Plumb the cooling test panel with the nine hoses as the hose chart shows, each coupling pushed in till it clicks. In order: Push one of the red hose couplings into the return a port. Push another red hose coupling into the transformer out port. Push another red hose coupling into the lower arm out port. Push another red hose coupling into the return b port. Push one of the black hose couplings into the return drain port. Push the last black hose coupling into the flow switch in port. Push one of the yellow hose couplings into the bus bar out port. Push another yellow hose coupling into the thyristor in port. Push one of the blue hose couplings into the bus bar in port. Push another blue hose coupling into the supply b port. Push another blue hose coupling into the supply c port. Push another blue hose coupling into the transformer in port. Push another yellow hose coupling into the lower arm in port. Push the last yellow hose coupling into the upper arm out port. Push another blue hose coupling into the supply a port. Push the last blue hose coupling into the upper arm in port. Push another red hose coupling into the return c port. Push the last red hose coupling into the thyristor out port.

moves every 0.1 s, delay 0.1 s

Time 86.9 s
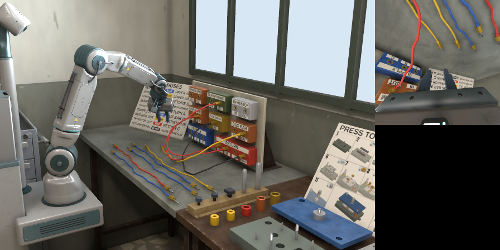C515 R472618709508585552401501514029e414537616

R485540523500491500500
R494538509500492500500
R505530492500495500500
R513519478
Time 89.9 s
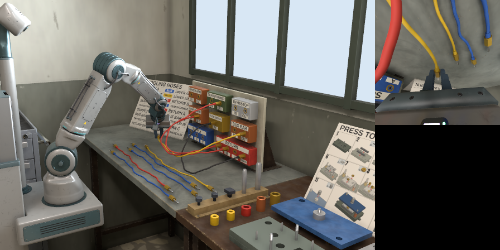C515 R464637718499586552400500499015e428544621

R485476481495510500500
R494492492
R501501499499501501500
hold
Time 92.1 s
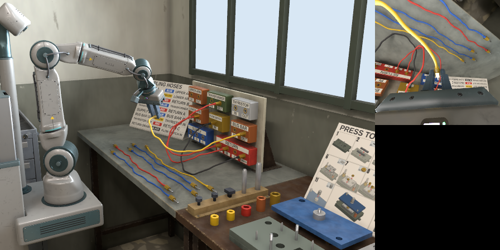C515 R469598656521588541411500546015e375531604

R534478458503509498500
R541478465502512498500
R548478472502514498500
R554481483502516498500
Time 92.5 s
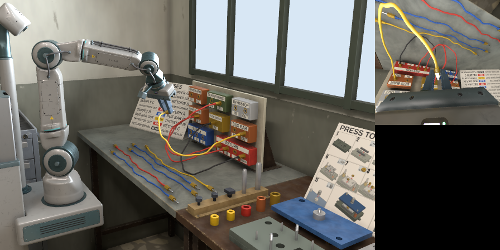C515 R484589640530586542419500558015e379530603

R557485494501517499500
R558487504500518499500
R557490509500517499500
R553494512500515499500
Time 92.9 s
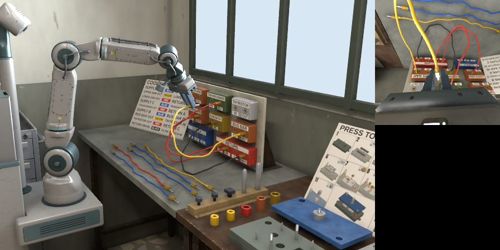C515 R508582638540585534435500576015e395531604

R549500514500512499500
R542507515500508499500
R535513515500505499500
R529517515
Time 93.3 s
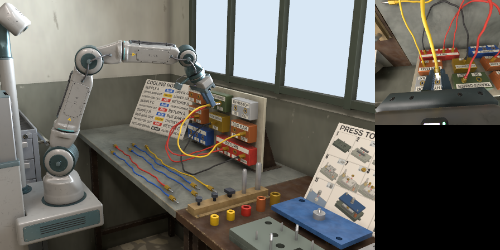C515 R527583643544585528447500585015e413535608

R524518515
R515512510
hold
hold
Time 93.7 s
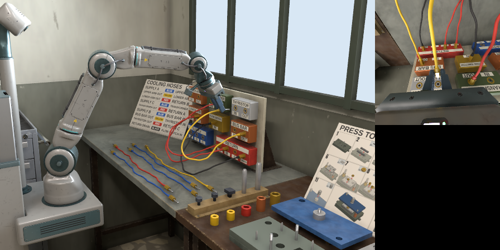C515 R535589648545585527448500585015e423540611

R499500499
hold
hold
hold
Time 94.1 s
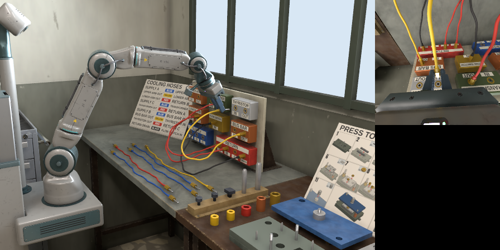C515 R535589648545585527448500585015e423540611

hold
hold
hold
hold
hold
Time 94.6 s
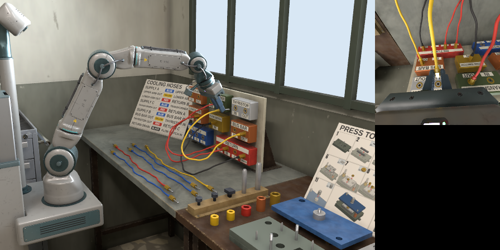C515 R535589648545585527448500585015e423540611

hold
R507498503
R514497506
R517499508
R514500508
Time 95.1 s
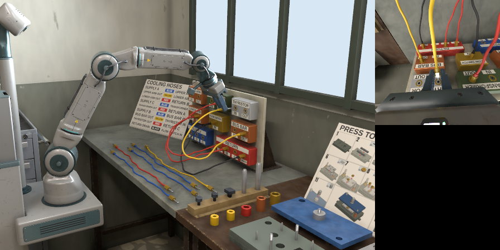C515 R539589649545585527448500585015e426541612

R513499508
R514499508
R515500509
R515500510
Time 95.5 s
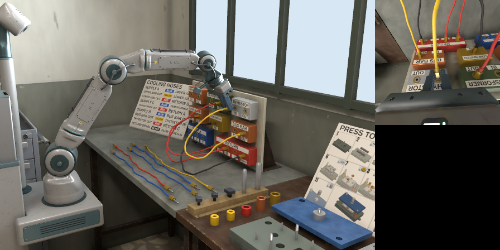C515 R544588652545585527448500585015e432545614

R517500510
R517500511
R514500508
R509499505
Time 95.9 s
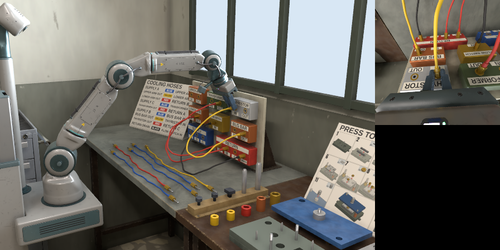C515 R548589655543586526448500585015e438550616

R504499503
R500499500
R499499500
R499499500
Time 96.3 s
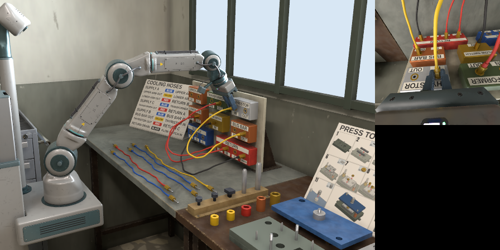C515 R548589655545585527448500585015e438549616

hold
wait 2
R499499500501500500515
R499499500501500500511
hold
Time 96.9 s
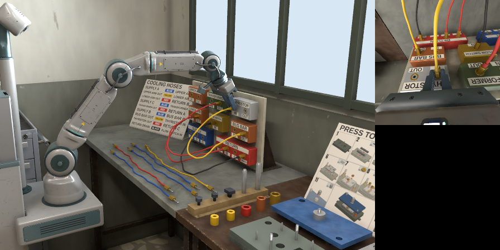C515 R548589655545585527448500586027e437548616

hold
R495495497
R485485491
R481479483500503500504
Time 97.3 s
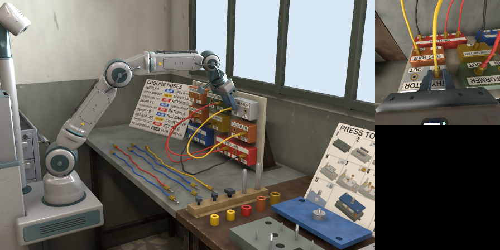C515 R547588655545585528448500586026e436548615

R485480475500508500500
R497491473499513500500
R510504473499517500500
R514516474500519500500
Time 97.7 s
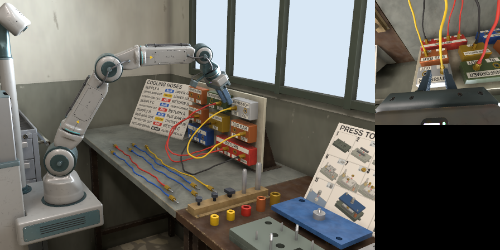C515 R542581645548585523457500590030e428543613

R509523471500520500500
R499526468500521500500
R490528466500521500500
R485531464500520500500
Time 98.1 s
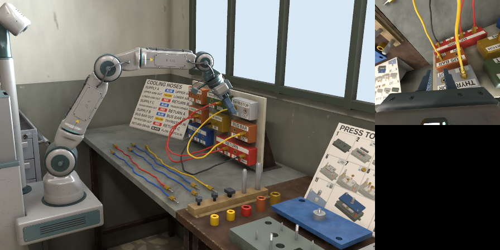C515 R545589634552585509484500599030e428542614

R480533463500520500500
R477534463499520500500
R474536463499521500500
R472535463500521500500
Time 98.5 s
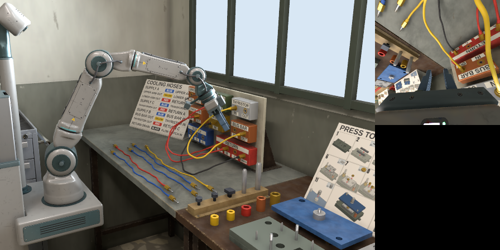C515 R538603618553585493513500599030e420539614

R471535463500520501500
R471534466500520501500
R471532471500521500500
R471528478499521500500e495499504
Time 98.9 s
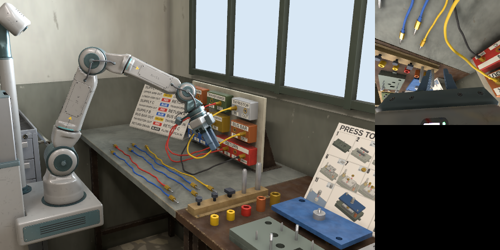C515 R526618603548585479541499591030e415537614

R470524487499520500500
R470521500500519500500
R471519516500518500500
R476523518500514501500
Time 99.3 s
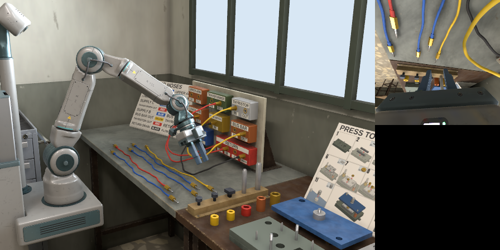C515 R514628598541585466565499576030e413536617

R484532507
R491529496500503500500
R496516496500501500500
hold
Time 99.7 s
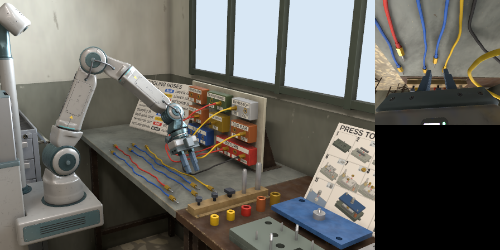C515 R506639601535585461575500567030e414538622

hold
hold
hold
R502510498500499500500
R503519496
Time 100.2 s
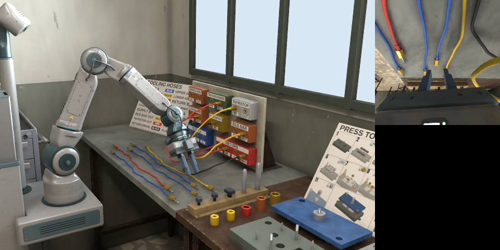C515 R506640601535585461575500566030e415538622

R503522496
R502518498
R500516500
R500513500
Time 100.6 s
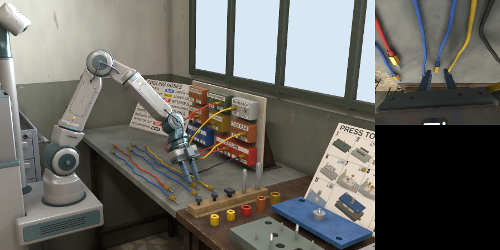C515 R507648600536585461574500567030e420541626

R500508500
hold
hold
R500501500500499500470
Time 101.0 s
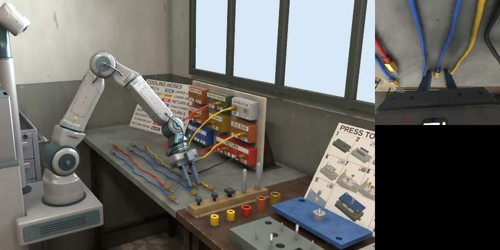C515 R507651600536585461574500567030e422542627

hold
hold
hold
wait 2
R499484500
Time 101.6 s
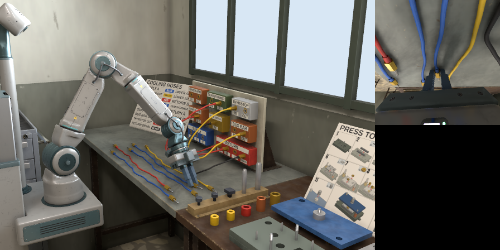C515 R507651600536585461574500568015e421542627

R499467500501499501500
R497455500506495501500
R494457500510491502500
R491461500513488503500
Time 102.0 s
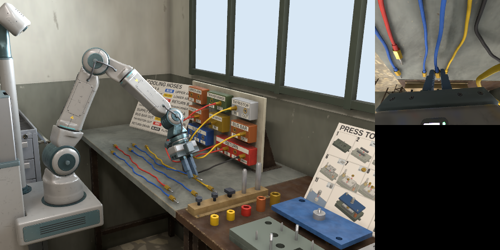C515 R507641600536586465572498570015e415538620

R491468501512488503500
R495481501508492502500
R498493500
R500500500501499500500
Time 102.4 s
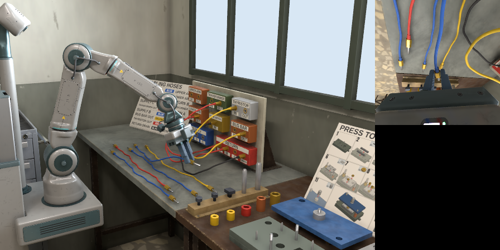C515 R503627600537591484561489579015e404533609

R500500500
hold
hold
R499489503505494501500
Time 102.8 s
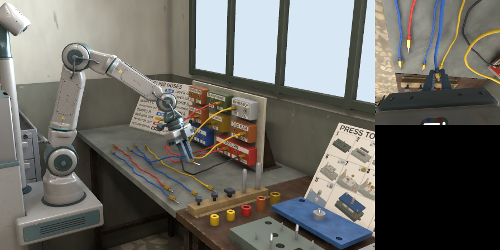C515 R503627600538591485560488579015e403533608

R499478507509488502500
R503471513512484501500
R510473521512484500500
R519474530511483499500
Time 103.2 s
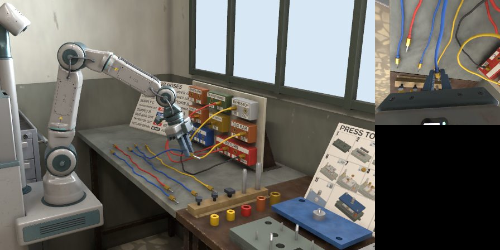C515 R503620603537593500549481585015e400532606

R526477536510483497500
R532480541510483495500
R533483542510484494500
R530486538510485493500
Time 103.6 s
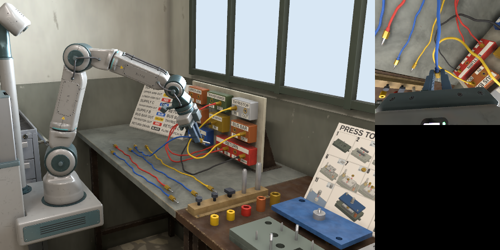C515 R513610617538590522527466590015e406533607

R526489531511485493500
R520492523512484494500
R515495517512484495500
R510497512513485496500
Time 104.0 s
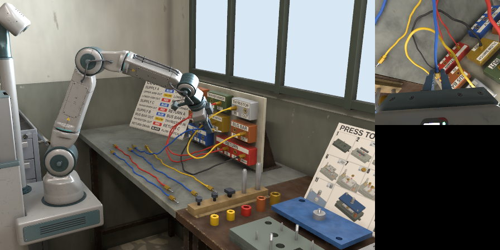C515 R524605631538581544503452588015e416537607

R506499507513485497500
R503502502513485497500
R501504501513485498500
R501505502514485500500
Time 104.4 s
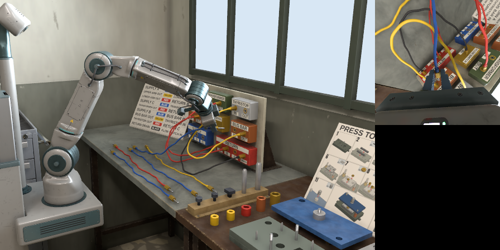C515 R527605634530570565482437576015e425540603

R503506506513485501500
R508510514510488501500
R513513523507492501500
R516514528504496501500
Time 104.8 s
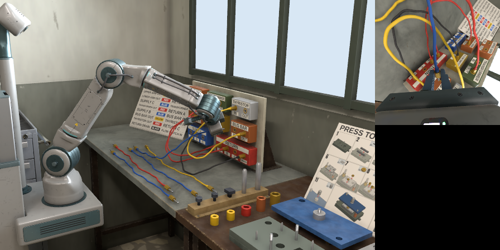C515 R529608637515557580468426559015e436547599

R515513527
R509507517
R503503507
hold
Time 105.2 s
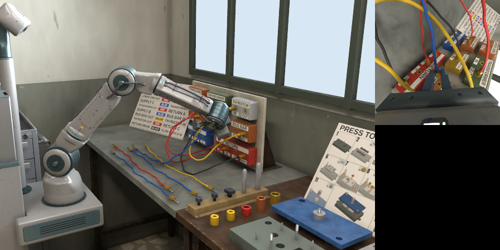C515 R534613647511555583467423555015e444553601

hold
hold
R507499503
R514498507
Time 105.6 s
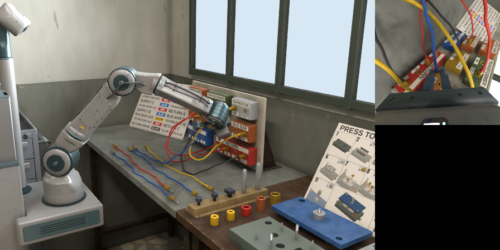C515 R534613647512555583467423555015e444553601

R516500509
R513500508
R513500507
R514499508
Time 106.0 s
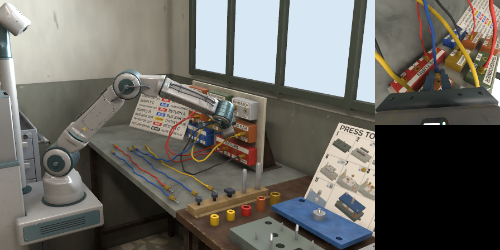C515 R540612650511555583467423555015e448557602

R515500509
R516499509
R517500510
R517500510
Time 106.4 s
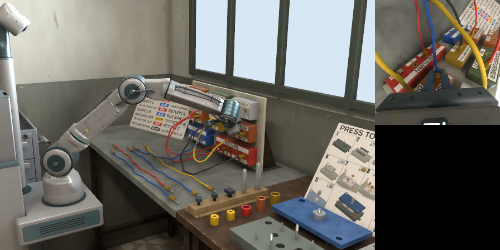C515 R545612653510555583467423555015e453562604

R512500507
hold
R505500502
R500500500
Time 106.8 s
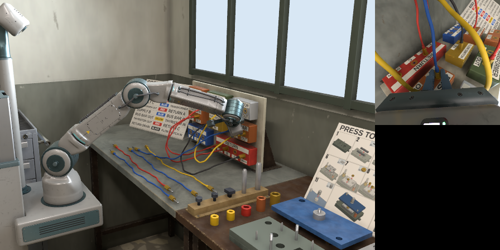C515 R547612654509556583467423555015e456565604

R499500499
hold
hold
R500499500
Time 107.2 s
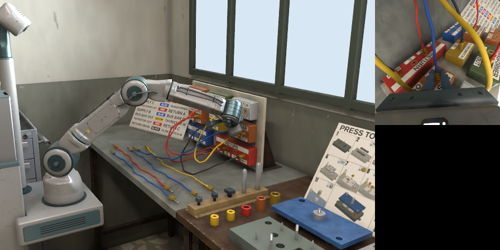C515 R547612655511555583467423555015e454562604

hold
hold
R500498499
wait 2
R500498499501500499514
R500498499501500499511
hold
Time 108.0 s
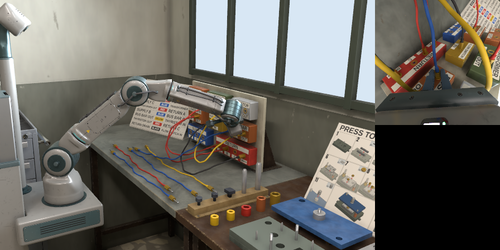C515 R547612655511555583467423555024e454562604

hold
R496497494
R490491481
R484486471498502500500
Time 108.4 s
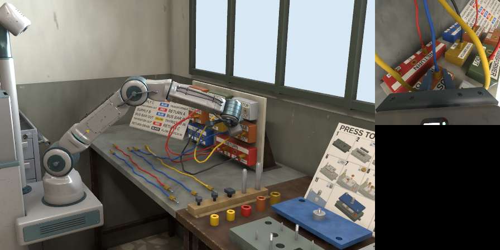C515 R547612653512554583466423555026e453562603

R480484467496505500500
R478486471492508499500
R478489474489511499500
R479493480487514500500
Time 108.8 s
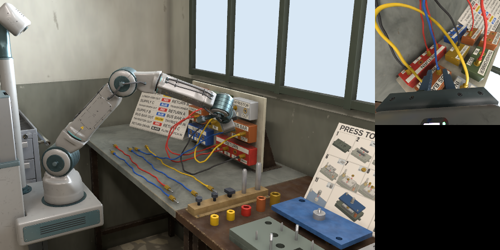C515 R539606641518559579470427561026e443552600

R480495483486515501500
R480498484486515502500
R480500482487516502500
R479502479487516503500
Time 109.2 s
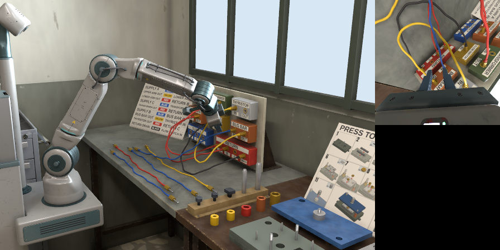C515 R531604633532572562485440578026e427541604

R478504476487515504500
R477506474487515506500
R475507472487515506500
R476500480488508505500
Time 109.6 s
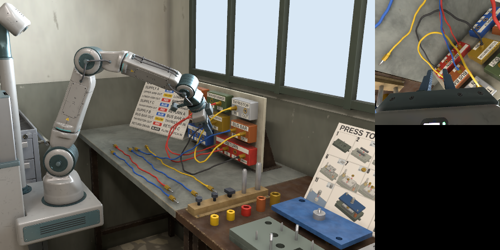C515 R522605624539583540507454589026e413536606

R480490494488497504500
R488482508490487502500
R495479517493482500500
R499479521496480499500
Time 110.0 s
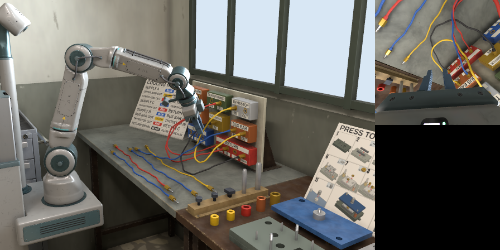C515 R513602620535590526508470595026e406533606

R501479523497480498500
R502479523498480498500
R502479522498480498500
R501480522498480497500
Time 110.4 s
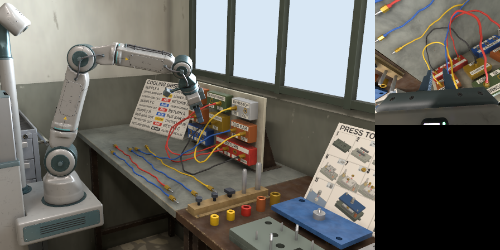C515 R513593629530591530480475595026e408534608

R499481523499480497500
R497483523499480497500
R497486523499480497500
R494488524499480497500
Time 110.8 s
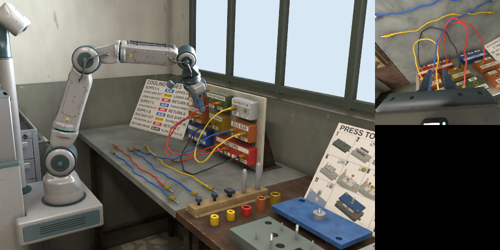C515 R513585638524590535453479586026e412535609

R492491524500480497500
R490495524500480497500
R487498525500480497500
R484501526500480497500
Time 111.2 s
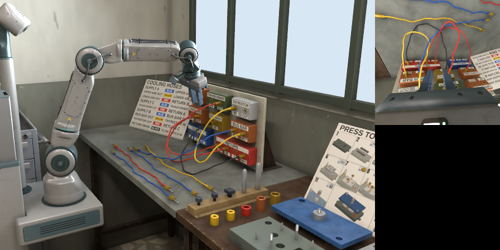C515 R510582648517590540430482569026e414536610

R481505527500480496500
R478509527501480496500
R474514528501480497500
R470519528501480497500
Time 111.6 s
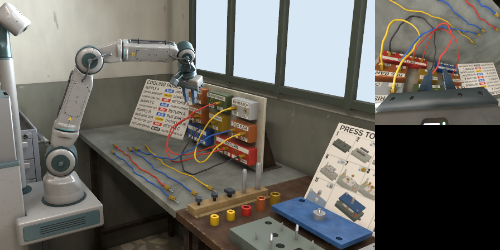C515 R502584659509589544412487546026e412535611

R466524530501480497500
R462528530502480497500
R462531530502480497500
R462531530502480497500
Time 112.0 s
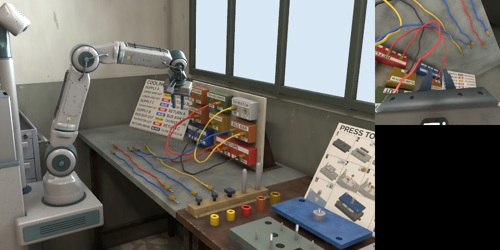C515 R489593672500588547402490518026e407534612

R461531531502480498500
R461531530502480498500
R461531530502480498500
R461531530502480498500
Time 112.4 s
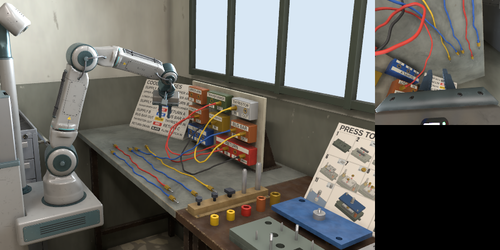C515 R473606684489587548401494489026e405534613

R461531530503480498500
R462531528503481498500
R463531527503482499500
R466532525503485499500
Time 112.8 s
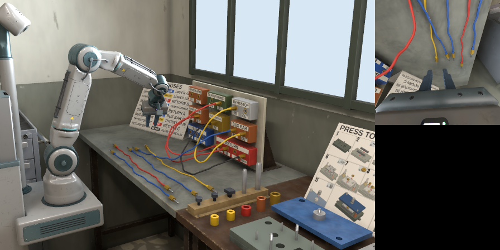C515 R457619697479586547408498462026e407535617

R470532521502488499500
R474533516501492499500
R479534513501496500500
R485527508
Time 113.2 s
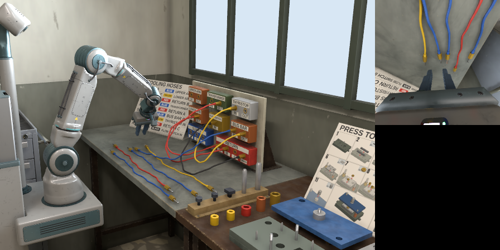C515 R444633706472585544416500446026e412537623

R493513503
hold
hold
hold
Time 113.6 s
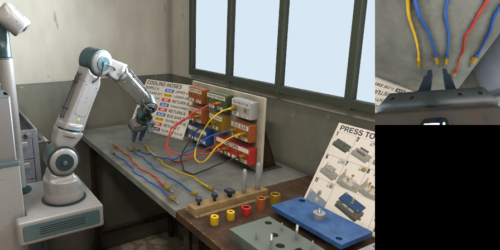C515 R440640708471585545417500445026e414539625

hold
hold
R501501500
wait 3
R500510501500497500500
